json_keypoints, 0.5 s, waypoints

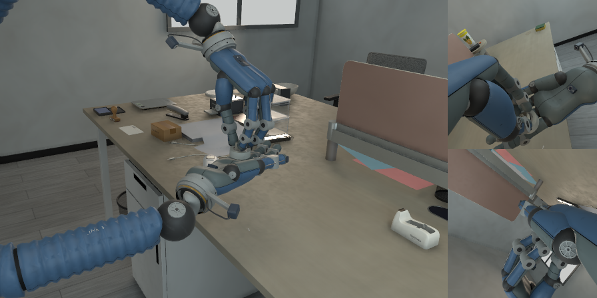R 834 339 351, 17 53 83, 26 79 -55, 45, tips 92 165 119, 46 229 155, 8 245 162, -30 231 156. L 801 360 285, 1 -7 -100, -92 40 -4, 13, tips 27 -55 198, 42 -92 200, 11 -95 200, -18 -66 98. Camera 968 -557 625, -21 91 -37, 97 23 2
{"right": {"points": [813.6, 275.3, 251.2, 825.1, 312.6, 369.3, 842.1, 364.5, 333.1], "thumb": [92.2, 165.4, 118.5], "index": [46.5, 228.5, 154.6], "middle": [8.0, 245.0, 162.4], "ring": [-30.5, 230.9, 155.6]}, "left": {"points": [799.8, 368.6, 404.6, 785.9, 366.6, 284.3, 815.7, 353.6, 285.5], "thumb": [26.7, -54.9, 198.0], "index": [41.8, -91.9, 199.9], "middle": [11.4, -94.6, 199.6], "ring": [-18.4, -66.0, 98.4]}}

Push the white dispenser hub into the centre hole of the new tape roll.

{"right": {"points": [813.5, 275.6, 251.7, 825.1, 312.8, 369.8, 842.1, 364.5, 333.8], "thumb": [91.9, 165.2, 118.9], "index": [46.4, 228.6, 154.5], "middle": [8.0, 245.6, 161.8], "ring": [-30.5, 230.2, 155.9]}, "left": {"points": [799.2, 367.6, 402.4, 791.4, 361.8, 282.4, 809.7, 353.8, 283.3], "thumb": [26.7, -59.1, 197.0], "index": [41.2, -89.5, 199.1], "middle": [11.4, -92.5, 198.7], "ring": [-18.4, -66.0, 97.9]}}
